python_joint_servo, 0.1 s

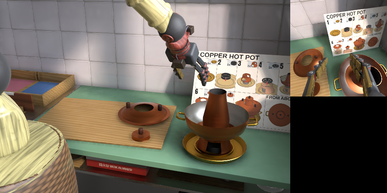R joints 44 -9 69 73 66 23 90, 580 -390 1024, 65 -13 -75, -19 -98 0, 79. Torso joints 260. Camera -525 -562 1419, 88 28 -39, 29 -96 -3
arm.servo_j([0.768, -0.157, 1.207, 1.278, 1.154, 0.406, 1.567])
arm.gripper.move(0.079)
torso.move(0.260)

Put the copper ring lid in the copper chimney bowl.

arm.servo_j([0.683, -0.159, 1.273, 1.236, 1.224, 0.394, 1.498])
arm.gripper.move(0.043)
